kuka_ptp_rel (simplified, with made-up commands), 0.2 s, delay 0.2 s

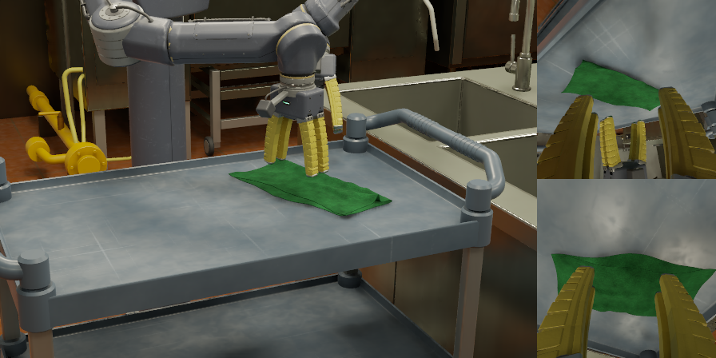R joints 65 36 -62 69 105 -114 -19, 707 -347 899, 0 0 -100, -99 12 0, 84. L joints 85 3 -107 84 -126 50 -158, 634 -193 922, 30 -46 -84, 84 54 0, 84. Camera 1636 -1638 1466, -57 74 -35, 79 61 1

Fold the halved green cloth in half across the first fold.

R: PTP_REL {A1 -2.04, A2 -0.77, A3 0.17, A4 -1.04, A5 -2.76, A6 2.77, A7 -1.75}
R: GRIP(83.7)
L: GRIP(83.7)
